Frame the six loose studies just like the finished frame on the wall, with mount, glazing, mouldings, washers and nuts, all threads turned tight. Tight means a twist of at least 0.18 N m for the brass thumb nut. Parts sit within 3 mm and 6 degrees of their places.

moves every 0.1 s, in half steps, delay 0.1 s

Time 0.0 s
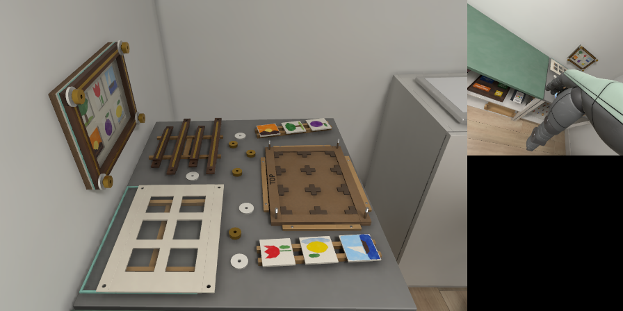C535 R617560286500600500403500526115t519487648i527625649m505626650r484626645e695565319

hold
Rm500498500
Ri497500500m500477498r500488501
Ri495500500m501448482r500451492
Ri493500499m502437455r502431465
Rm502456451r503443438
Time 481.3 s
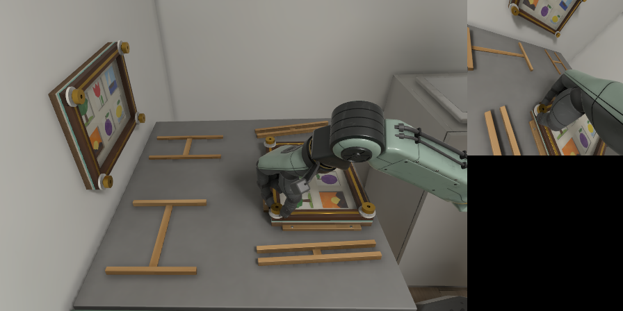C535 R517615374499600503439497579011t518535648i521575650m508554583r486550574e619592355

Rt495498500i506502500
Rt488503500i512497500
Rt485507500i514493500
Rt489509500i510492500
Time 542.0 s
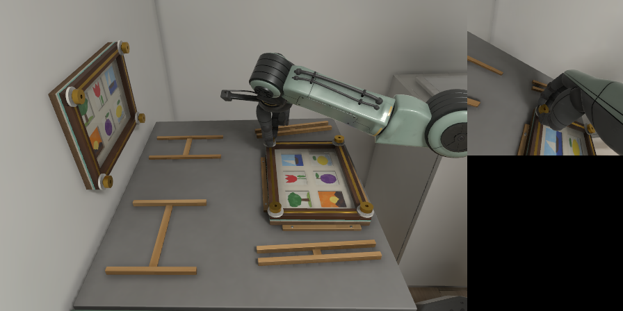C535 R519615438500600504525497597017t513537648i532570649m509576650r487551567e595574379

Rt502497500i500504500m500503500
Rt504493500i500509500m500507499r500499504
Rt504492500i500513500m500507499r500499506
Rt503495501i499509501m500503500r500499506
Rt502499501i499503501r500499507
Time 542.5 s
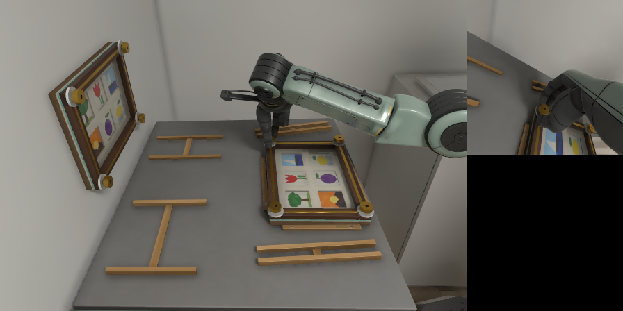C535 R519615438500600503526497596031t517531648i532579649m508582649r487550571e595574379

Rt501501500r500499506
Rr500499505
hold
hold
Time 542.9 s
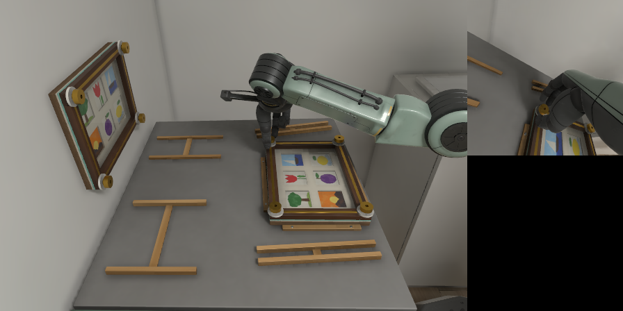C535 R519615438500600503526497596034t519530649i531583650m508583650r487549579e595574379

R502492501500502500500
R507482497498500499500
R516470484498486499500
R525464466500470500500
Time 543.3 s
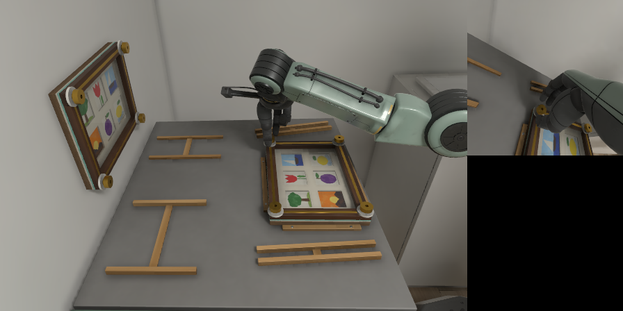C535 R520612438500600503525497597034t519530648i531583650m508583650r487549580e595574379

R532472452500458500500
R536486447500450500500
R538496444500446500500
R542500437498442499500
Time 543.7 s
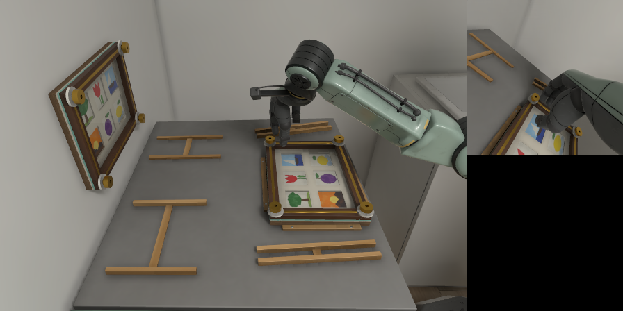C535 R525607429499600503497497600034t519530648i531583650m508583650r487549580e607584374

R543500432498438499500
R545500434500438500500
R544502435500438500500
R544502435498438499500
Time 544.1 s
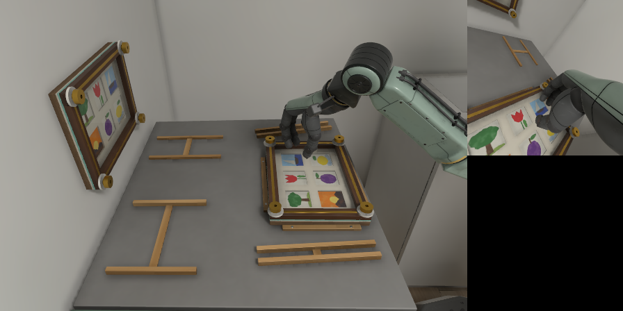C535 R536607412498600503447496585034t519530648i531583650m508583650r487549580e625594368

R544502435498438499500
R542502434498438499500
R543502432498438499500
R545502434498438499500
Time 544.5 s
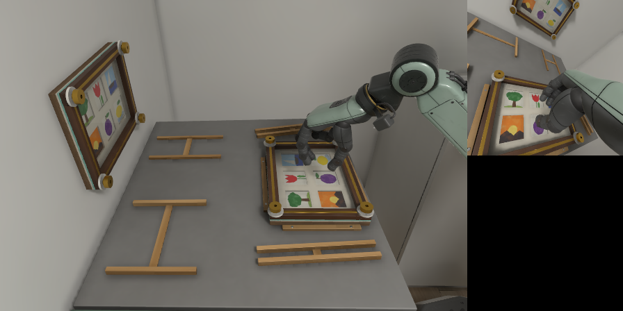C535 R545607398498600502414497551034t519530648i531583650m508583650r487549580e641599364

R544502435498438499500
R542502434498438499500
R542504434497438498500
R541510436497440498500
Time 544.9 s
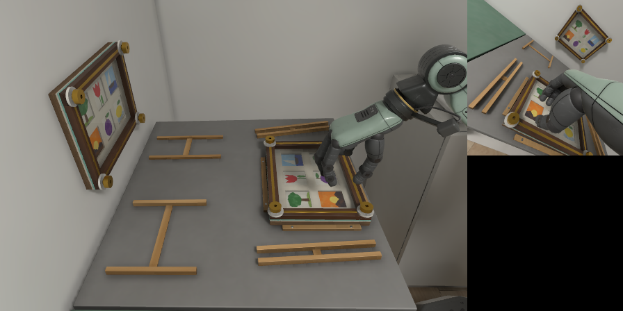C535 R554607383497600502400497506034t519530648i531583650m508583650r487549580e652600361

R535514449498450499500
R525516463497464501500
R513512480497480498500
R504506493
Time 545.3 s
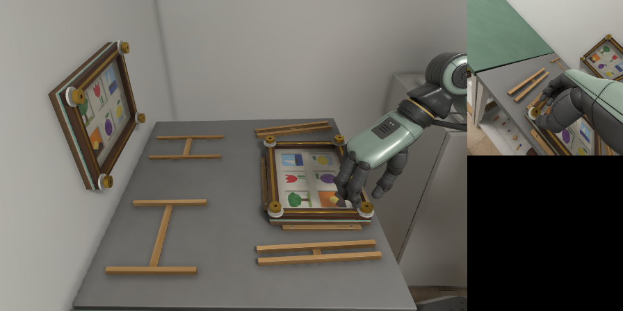C535 R561610372497600500404497473034t519530648i531583650m508583650r487549580e657601359

hold
hold
R500500500
R501506498499498502500
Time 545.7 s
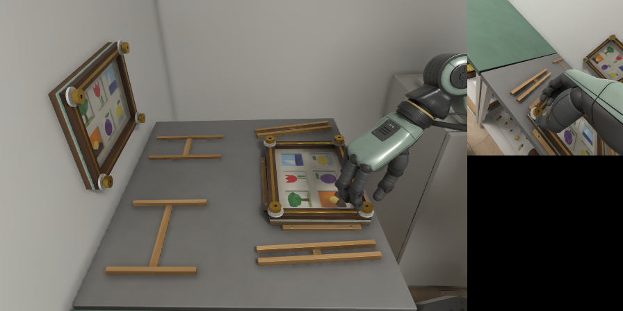C535 R561610372498600499404498471034t519530648i531583650m508583650r487549580e657601359

R501512498
R504518498
R504522498500498500500
R501516498
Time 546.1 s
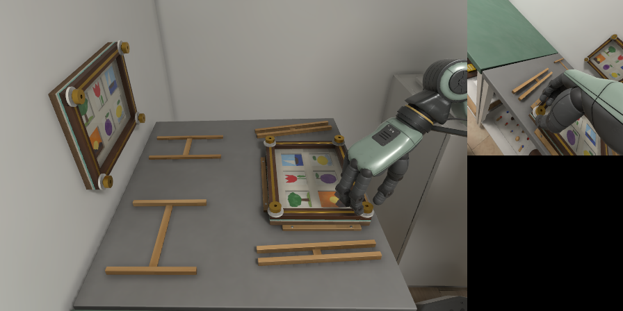C535 R562613371497600499405497470034t519530648i531583650m508583650r487549580e659601358

R500508500
R500504500
hold
hold
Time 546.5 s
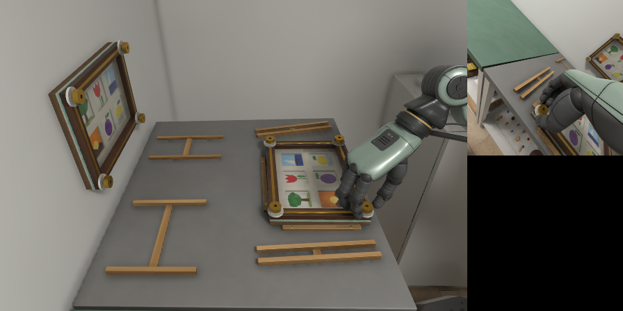C535 R562615371497600499405497470034t519530648i531583650m508583650r487549580e660601358

Rt501501500i500498500m500498500
Rt501504500i500495500m500495500
Rt500508500i500492500m500492500
Rt500510500i500490500m500490500
Rt500503500i500495500m500495500
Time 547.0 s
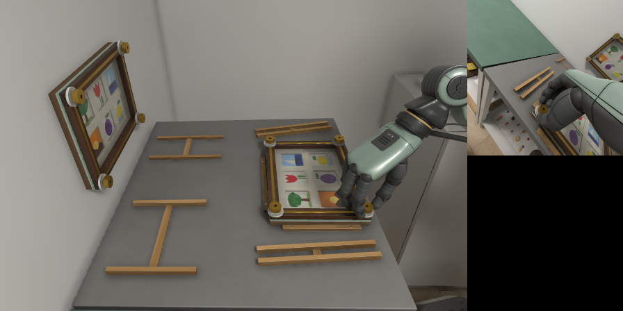C535 R562615371497600499405497470022t519535649i531576650m508576650r487549580e660601358

Rt500497500i500495500m500495500
Rt501513496i499495498m500494497r500500498
Rt503528490i498489495m499488494r500500496
Rt504538485i497485494m499485492
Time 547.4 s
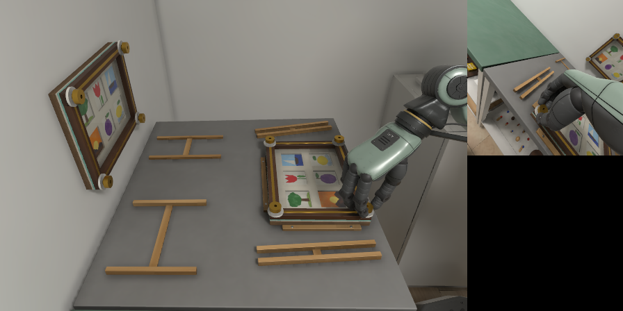C535 R562615371497600499405497470017t519535649i531571650m508572650r487549579e660601358

Rm499485492r500500496
Rt505536485i497485494m499484492r500500497
Rt505535486r500500497
Rt505533487i498486495m499485493r500501497
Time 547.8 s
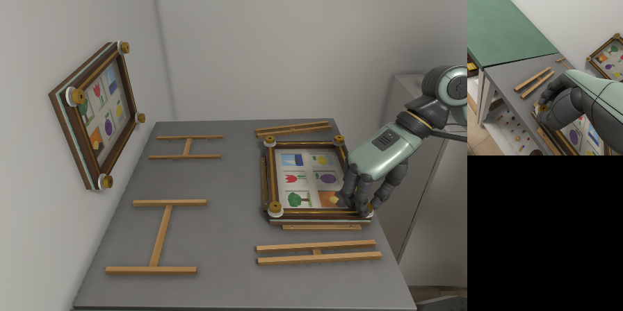C535 R562615371497600499405497470014t519538648i530570649m508571649r487549574e661601358

Rt504532488i498487495m499486493r500501497
R498500499500504500500t504530489i498488496m499487494r500501497
R498500499500510500500t504528490i497489496r500501497
R498498499500518500500i497490496m499488494
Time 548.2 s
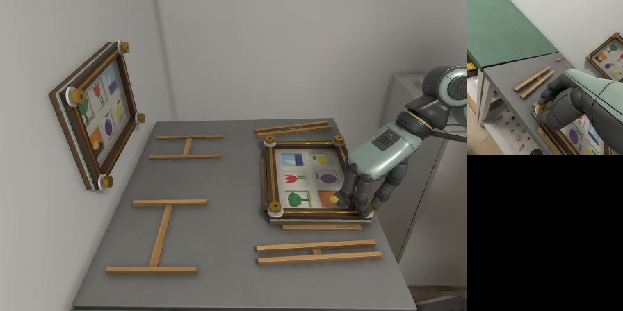C535 R562615371497600499404497471014t519538648i531570649m508571649r487550570e661601358

R498500499501530498500t504527490r500501498
R497500501500540500500t505527491i498490496
R499500502500544500500
R499500502500546500500
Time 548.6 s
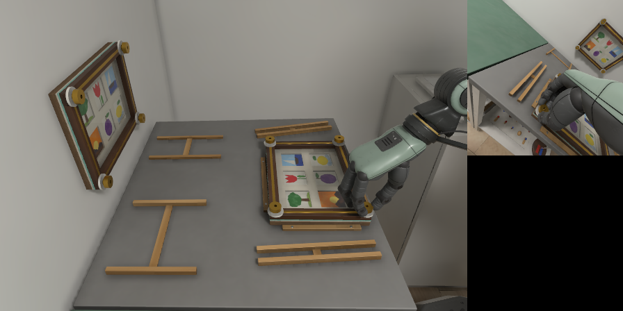C535 R562615371498600499400498495014t516538648i530570649m507572649r487551567e664601357

R498500503502546501500t508527490i498490496m500486494
R498500503502546501500
R499500502500544500500
R499500504500544500500t510529490
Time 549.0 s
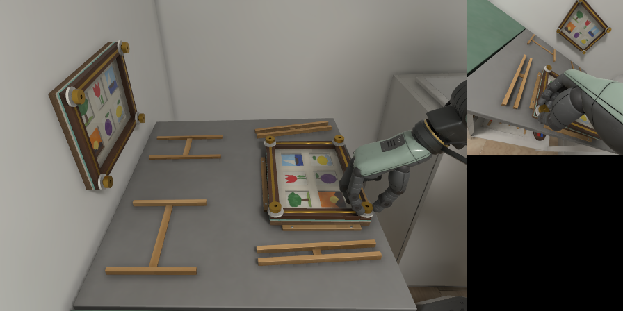C535 R562615371497600500404497529015t515537648i531569649m508573650r487551567e668601357

R499500504501546498500
R501500503501546498500
R501500503500546500500t512529490m499484493
R499500504500546500500
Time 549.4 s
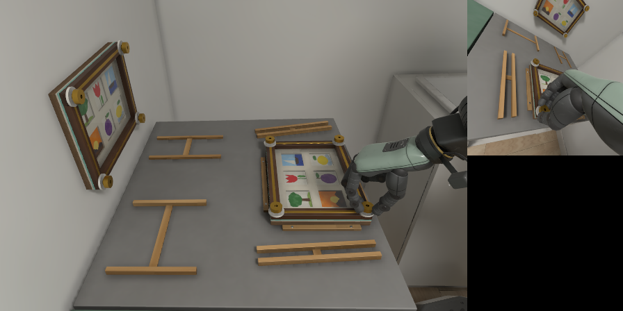C535 R562615371498600501419497559014t517538648i530567648m508574650r487551567e666601358

R499500504501544498500i499494498m498483492
R501500503501540498500
R501500503498530499500t511528490
R501500503498520499500
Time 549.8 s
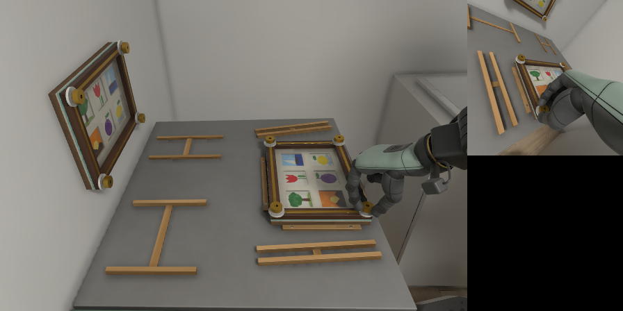C535 R562615371498600502441497580013t516538648i531567648m507573650r487551567e660601358

hold
hold
Rt510523492i498495498m500487494
Rt504510498i499498499m500494498
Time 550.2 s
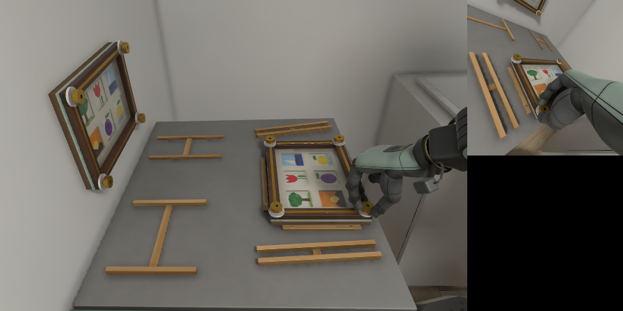C535 R562615371498600502445497584013t516538648i531567648m507573650r487551567e658601357

Rt500499500i500501500m500499500
Rm500501500
hold
Rt501500500i500501500m500501500
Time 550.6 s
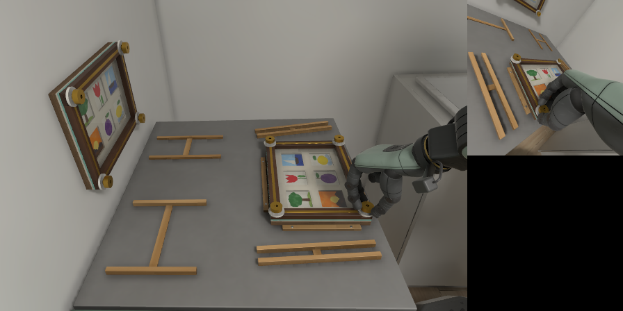C535 R562615372498600502446497584017t516536648i531569649m507575650r487551567e657601357

Rt500499500i500502500m500502500
Rt501495499i500508500m500506499r500499502
Rt502492500i500513501m501510500r500499506
Rt503495500m501506500r500497508
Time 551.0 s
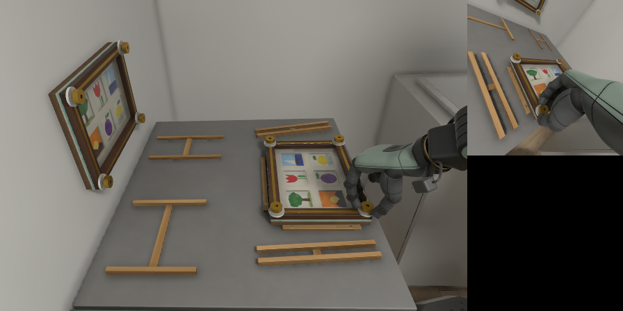C535 R562615372499600502446498584025t517533648i531574649m507579650r487550569e657601357

Ri500505501m501502500r500498508
Rt501501500r500499506
Rm500499500
hold
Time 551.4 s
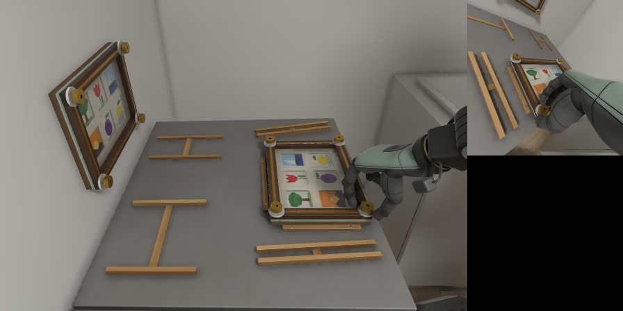C535 R562615372499600502446498584035t519529648i531582650m508583650r487548578e657601357

Rr500500501
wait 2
R498494499500498500500
R498486499500494500500
R499484502500480500500
R499488502500464500500
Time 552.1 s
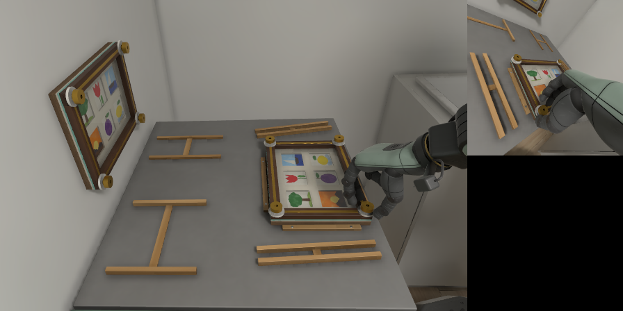C535 R562614371499600502444498583034t519530648i531582650m508583650r487548580e657601357

R502494501500450500500
R503498499500440500500
R503500499500436500500
R500500500499436502500
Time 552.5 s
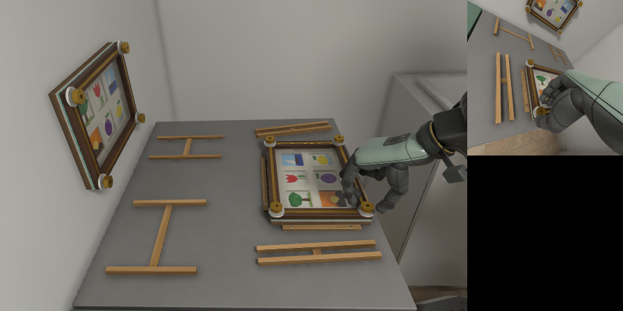C535 R562612372499600502418498557034t519530648i531582650m508583650r487548580e663601358

R500500500499436502500
R502500501499436502500
R501500503500436500500
R501502503500440500500
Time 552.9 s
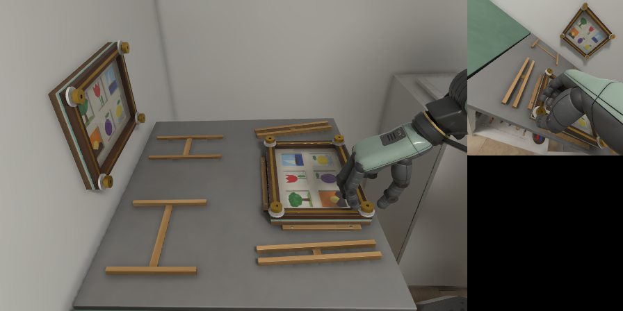C535 R562612372498600500401498511034t519530648i531582650m508583650r487548580e665601357

R500508500500450500500
R500512500500464500500
R500514500500480500500
R500512500
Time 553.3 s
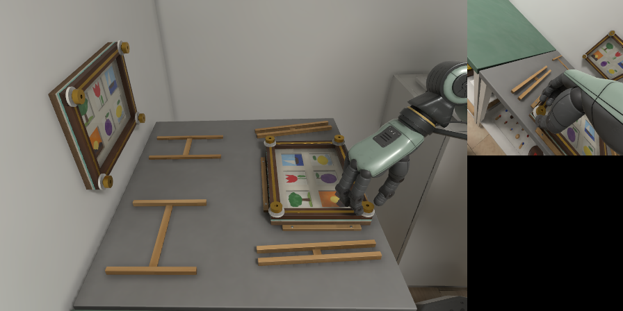C535 R562614372497600500404498473034t519530648i531582650m508583650r487548580e660601358

R500506500
R500502500
hold
hold
Ri500498500m500498500
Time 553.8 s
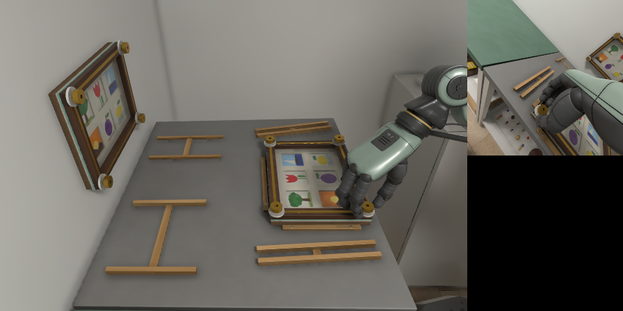C535 R562615372497600500405498470034t519530648i531582650m508583650r487548580e660601358

Rt500504501i500494500m500495500
Rt500507501i500491500m500492500
Rt500510500i500490500m500490500
Rt500500499i500494500m500495500
R500500500i500496500m500495500
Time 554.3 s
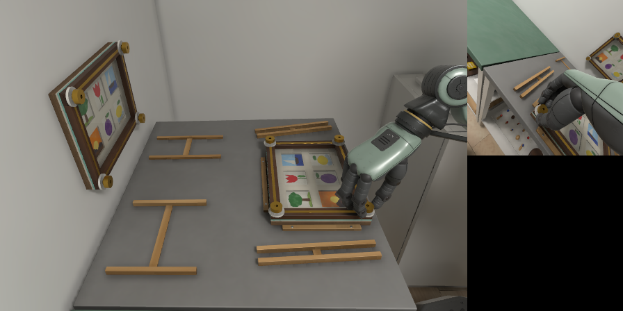C535 R562615372498600500405498470021t519534649i531573650m508574650r487548580e660601358

Rt501515496i499494498m500494497r500500499
Rt503529491i497488495m499489494r500500497
Rt505540485i496483493m499483491r500500496
Rt505537485r500500496
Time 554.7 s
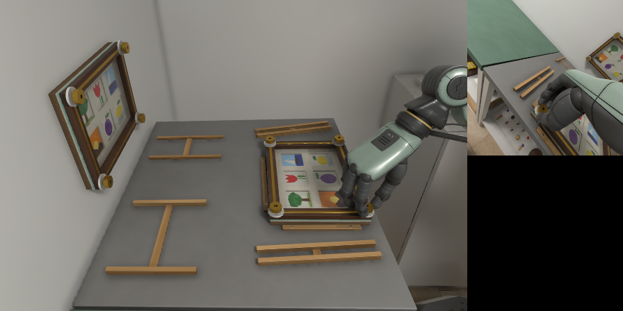C535 R562615372497600500405498470017t519536648i531571650m508573650r487548578e660601358

Ri497482492m499481490r500500497
Rt505535486i498482493r500500497
Rt505534487i498483493m499482491r500500497
Rt505532488i498484494m499483492r500501497
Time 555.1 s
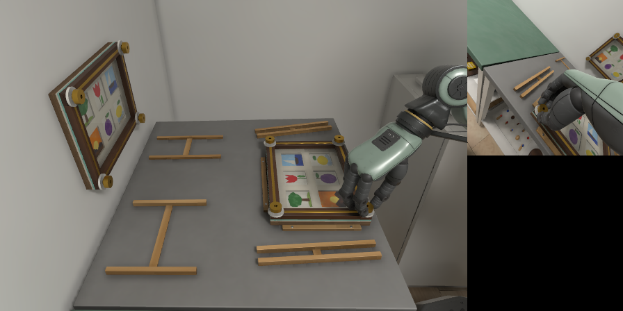C535 R562615372497600500405497470016t518537648i530571650m508574650r487548574e661601358

Rt505531489i497486495r500501497
Rt505529490m499484492r500501497
R500500500498508499500t505528490i497487495m500485493r500501498
R500500500498516499500r500501498
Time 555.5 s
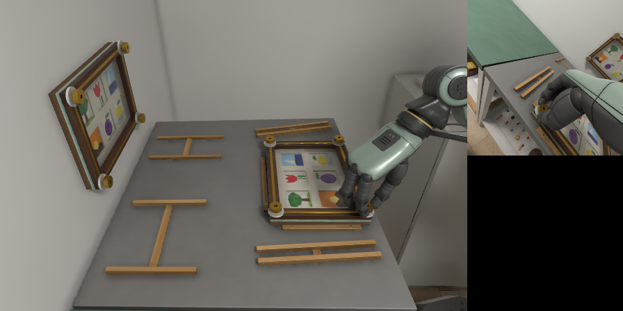C535 R562615372497600500405497470016t518537648i531571650m507573650r487549570e661601358

R500500500500526500500t505527491r500502499
R502500501500538500500
R502500501500542500500
R501500503501544498500
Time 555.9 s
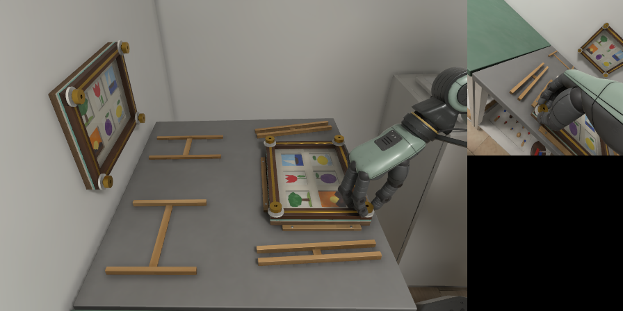C535 R562615372497600499401497485016t517537648i531570650m508574651r487551568e665601356

R499500502501544498500t507526491i498490496m499483492
R499500502500544500500
R499500504500546500500
R499500504501544498500t511526491i498493497m498482491
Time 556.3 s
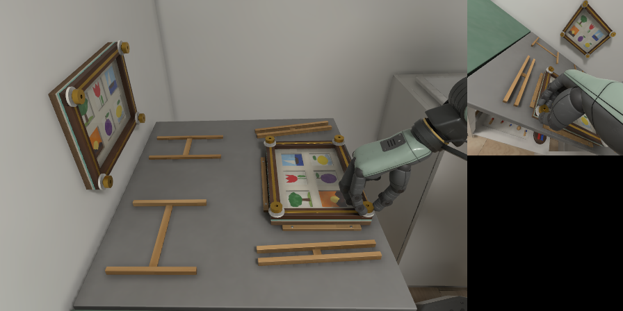C535 R562615371497600500402497518015t514538648i531567649m509575651r487552568e669600356

R499498504501532498500t513526492i498494498m498481491
R499498504501522498500t515526492
R498498503501516498500
R498500503500516500500
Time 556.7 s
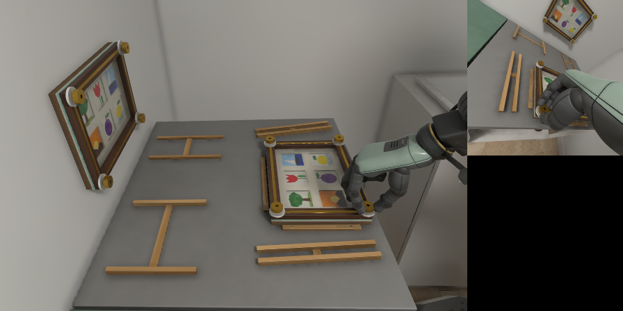C535 R562615372497600501411497546014t512538648i531567649m509575651r487552568e668601357

R499500504498516499500t516525492
R499500504499518497500t517525492i498495498
R499500504501530498500t518525492
R499500504500538500500
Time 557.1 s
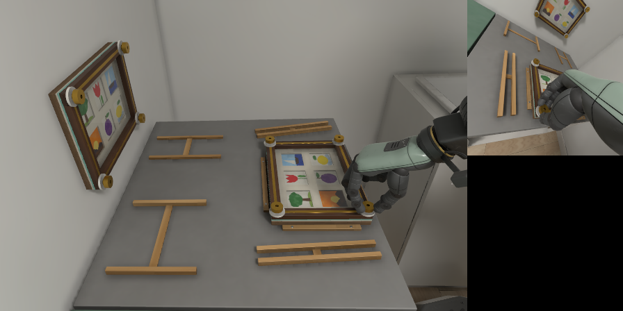C535 R562615372497600501417497555014t512538648i531567649m509575651r487552568e667601358

R499500504498532499500
R499500504499522497500t519524492m497482491
R499500504499518497500
R500500500500500500500
